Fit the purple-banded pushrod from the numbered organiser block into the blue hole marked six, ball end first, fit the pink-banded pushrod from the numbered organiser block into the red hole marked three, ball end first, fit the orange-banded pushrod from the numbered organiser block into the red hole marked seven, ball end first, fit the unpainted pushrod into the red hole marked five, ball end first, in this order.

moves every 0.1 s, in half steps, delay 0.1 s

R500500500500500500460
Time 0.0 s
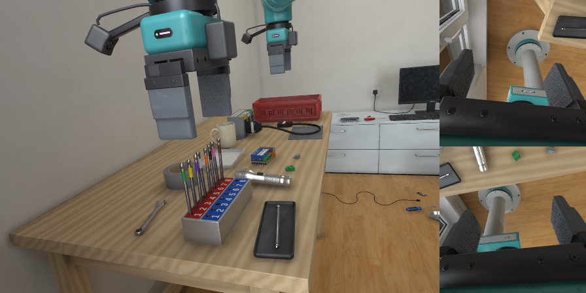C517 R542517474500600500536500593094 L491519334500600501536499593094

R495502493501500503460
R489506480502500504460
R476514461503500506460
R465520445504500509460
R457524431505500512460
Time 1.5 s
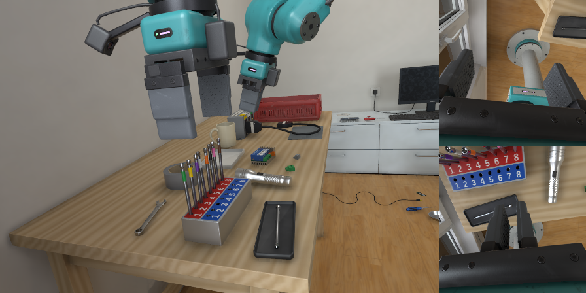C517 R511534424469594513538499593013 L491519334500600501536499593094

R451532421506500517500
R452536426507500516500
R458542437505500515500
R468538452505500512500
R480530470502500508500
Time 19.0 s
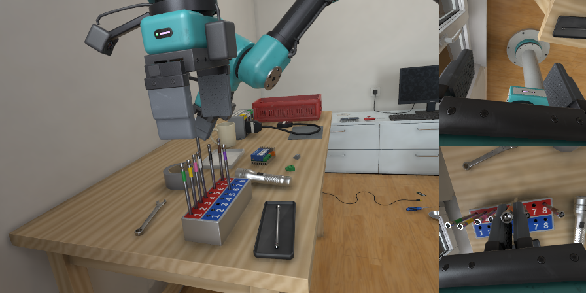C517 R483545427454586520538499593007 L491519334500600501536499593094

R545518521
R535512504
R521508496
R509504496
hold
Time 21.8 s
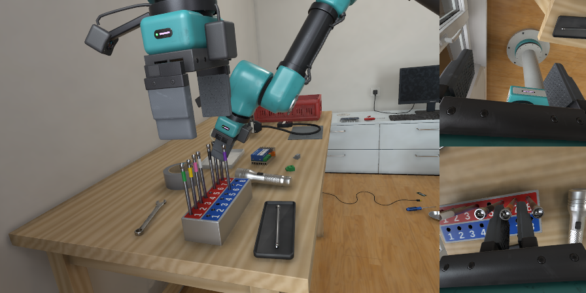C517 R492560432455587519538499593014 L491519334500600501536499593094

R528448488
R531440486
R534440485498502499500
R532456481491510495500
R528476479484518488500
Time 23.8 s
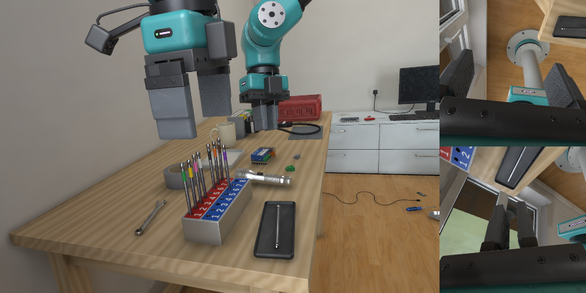C517 R520543408494594467592518535014 L491519334500600501536499593094

R506554490474526485500
R504564493476526486500
R502572497475526483500
R499576497475524483500
R499570497476522486500
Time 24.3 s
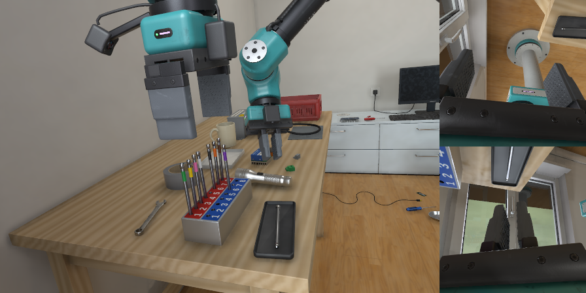C517 R521560406497585447599508508014 L491519334500600501536499593094

R501556498481518489500
R500536500488514493500
R498520499493508496500
hold
hold
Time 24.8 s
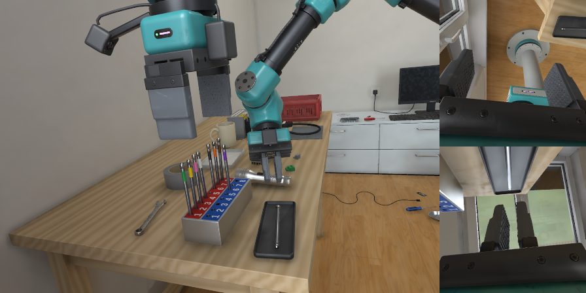C517 R521571406496578437600501495014 L491519334500600501536499593094

hold
R503512499500504500508
R503528499500508500500
R502550501500514500500
R500562500500520500500
R501562498498516499500
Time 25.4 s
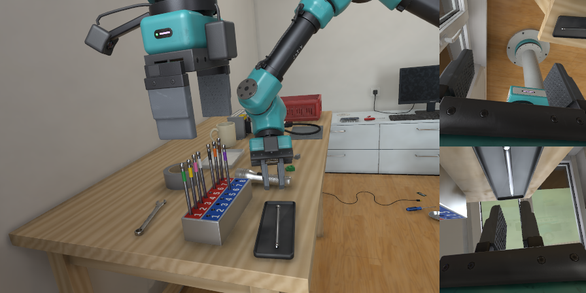C517 R521576405492577437599501489022 L491519334500600501536499593094

R502552501500510500500
R500540500
R500526500
R500514500
hold
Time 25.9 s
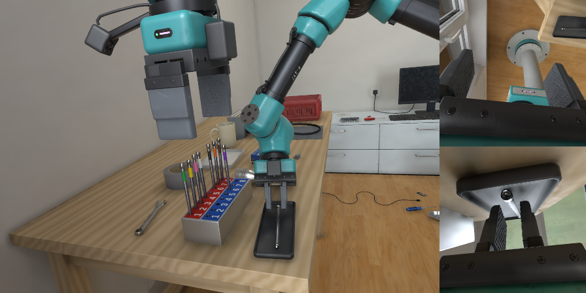C517 R521589405487577438598501480022 L491519334500600501536499593094

hold
R500500500500500500478
hold
hold
hold
hold
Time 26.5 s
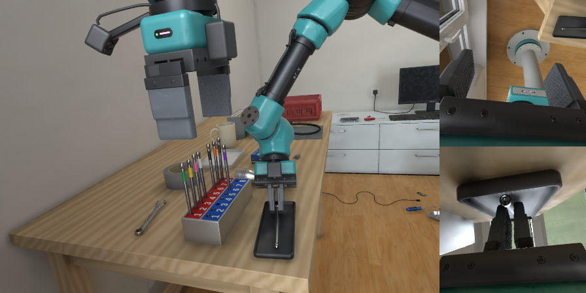C517 R521590405487577438598501480007 L491519334500600501536499593094

hold
R500496500
R500482500
R500466500502498501500
R496454502510492506500
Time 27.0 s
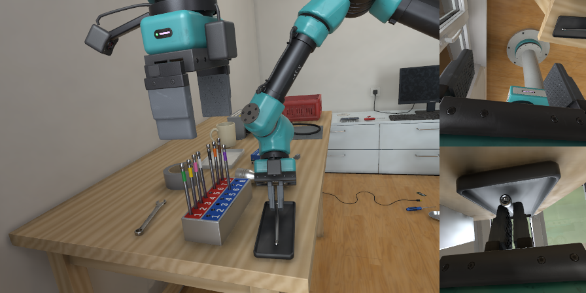C517 R521587405487578438598501480006 L491519334500600501536499593094

R496452502522484510500
R495454504527480513500
R495462504529480514500
R494464506529480517500
R493464505529480517500
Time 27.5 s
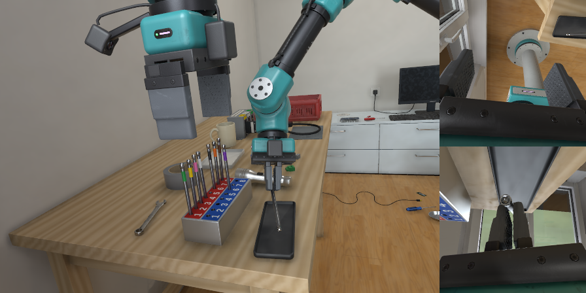C517 R520575406487588454599514497006 L491519334500600501536499593094

R494464503529478514500
R494462503529478514500
R493464505529480517500
R492464507529480517500
R492468507530480515500
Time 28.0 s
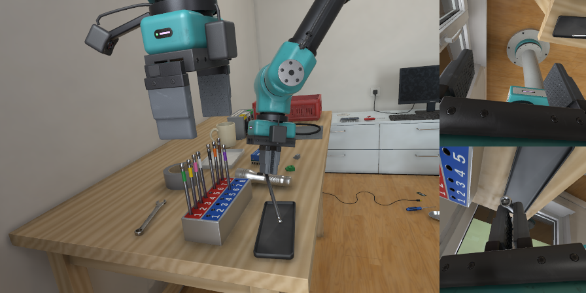C517 R518566408480595476594526522006 L491519334500600501536499593094

R490468506528480516500
R488470505528478516500
R488472505528480516500
R488474505529480517500
R488474505529478517500
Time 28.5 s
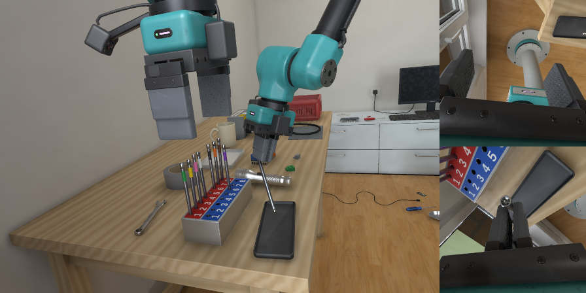C517 R515558409469595497584529547006 L491519334500600501536499593094

R486476504528478516500
R485476505528478516500
R485476505528480516500
R485478505528480516500
R484480504529478514500
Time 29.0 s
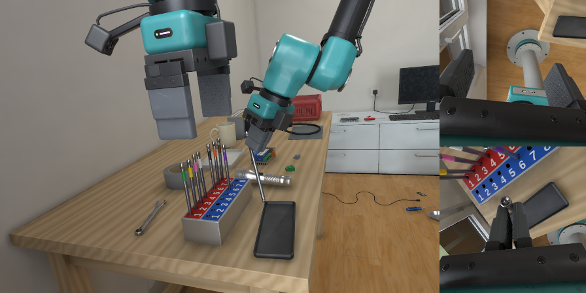C517 R512551410455588514568524569006 L491519334500600501536499593094

R484480504529478514500
R484480504529478517500
R481482505528480516500
R476484505528480516500
R471486506528480516500
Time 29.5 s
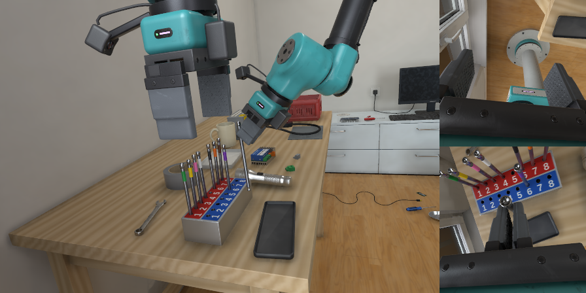C517 R507546412439575526550511586006 L491519334500600501536499593094

R457492514524482514500
R443500523519484511500
R435510525512490507500
R433518528
R446516522
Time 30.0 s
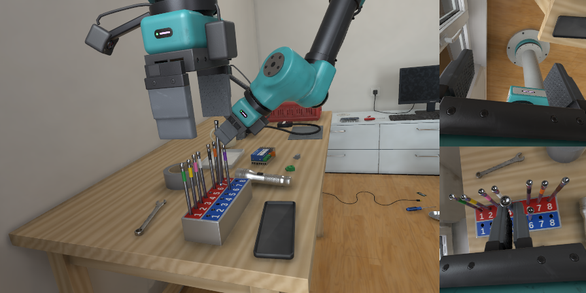C517 R493546417429564530538499593006 L491519334500600501536499593094

R463510516
R482506508
hold
hold
R502502497499500495500
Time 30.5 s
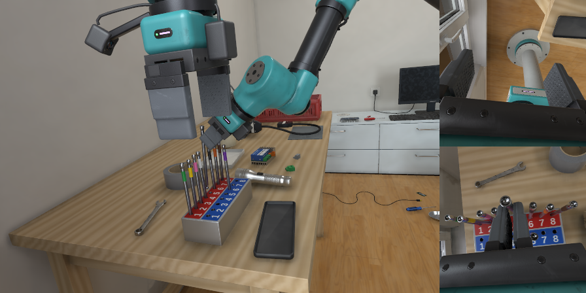C517 R486548420429563530538500593006 L491519334500600501536499593094

R503506495498500492500
R501510494500500493500
R501512498
R500516500
R501524503
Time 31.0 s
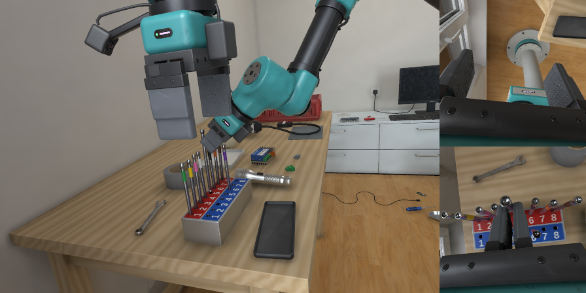C517 R486550419432567529538498592006 L491519334500600501536499593094

R499538502
R499548502
R500544500
R502532501
R500518500
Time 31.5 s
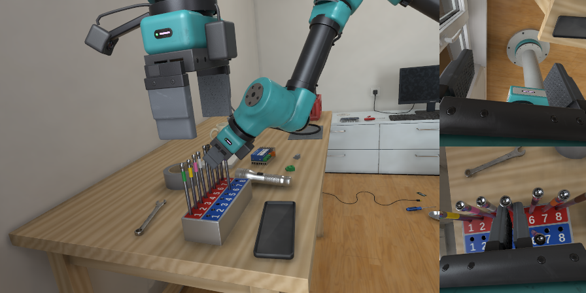C517 R486561419432567529538498592006 L491519334500600501536499593094

hold
hold
R500506500500500500510
R500506500500500500506
hold
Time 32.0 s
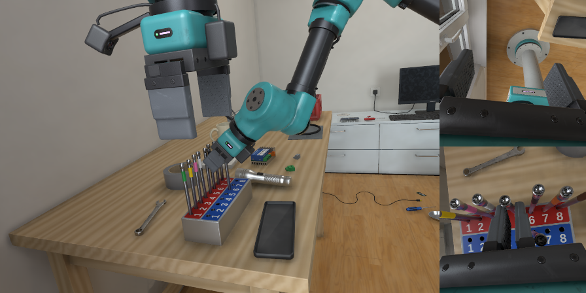C517 R486562419431566530538498592014 L491519334500600501536499593094

hold
R505492499
R515480495
R528464488
R540446484
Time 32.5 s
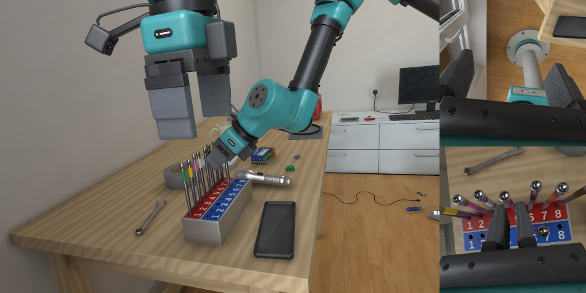C517 R489560418431566529538498592012 L491519334500600501536499593094

R549432480
R552418477
R550416478
R549420480
R541434482
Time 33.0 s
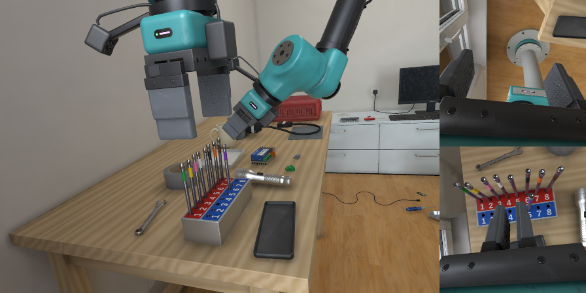C517 R502540413431566529538499592012 L491519334500600501536499593094

R528456488
R516474493
hold
R500498500
hold
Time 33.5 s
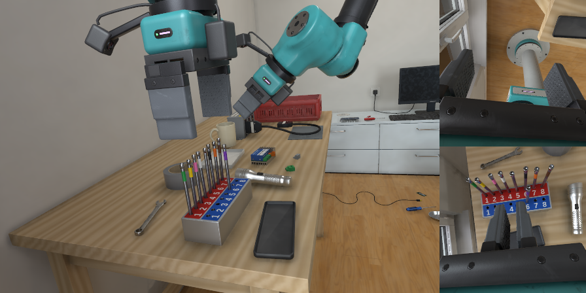C517 R507531411431566529538498592012 L491519334500600501536499593094

hold
hold
hold
hold
hold
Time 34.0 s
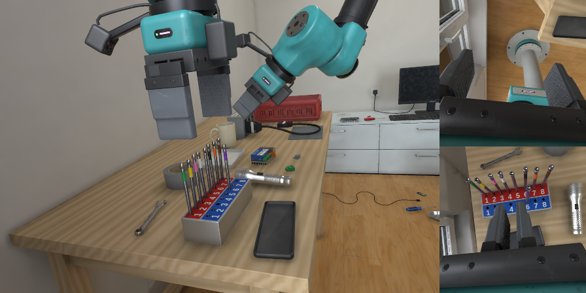C517 R507531411431566529538498592012 L491519334500600501536499593094

hold
hold
hold
hold
hold
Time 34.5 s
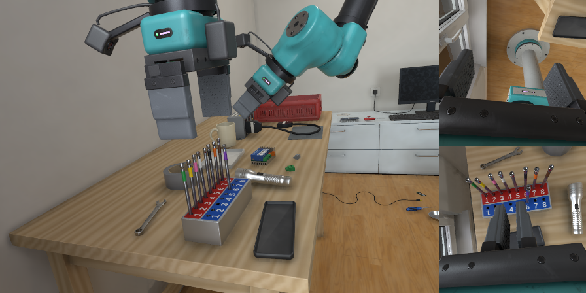C517 R507531411431566529538498592012 L491519334500600501536499593094

done
